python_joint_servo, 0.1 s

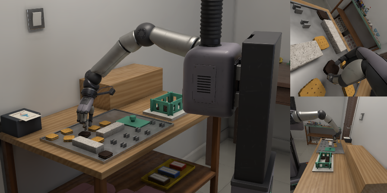R joints 109 8 10 64 31 -55 -118, 551 -73 844, -1 1 -100, -7 100 1, 16, tips 13 19 104, 13 59 105, 5 37 63, -8 34 56. Torso joints 766. Base. Camera -227 1186 1421, 37 -88 -30, -92 -38 -1
arm.servo_j([1.900, 0.142, 0.178, 1.122, 0.544, -0.962, -2.065])
arm.gripper.move(0.016)
arm.move_thumb(0.013, 0.019, 0.104)
arm.move_index(0.013, 0.059, 0.105)
arm.move_middle(0.005, 0.037, 0.063)
arm.move_ring(-0.008, 0.034, 0.056)
torso.move(0.766)
base.move(0.000, 0.000, 0.000)

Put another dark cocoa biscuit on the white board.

arm.servo_j([1.863, 0.093, 0.183, 1.046, 0.535, -0.976, -2.026])
arm.move_thumb(0.012, 0.020, 0.104)
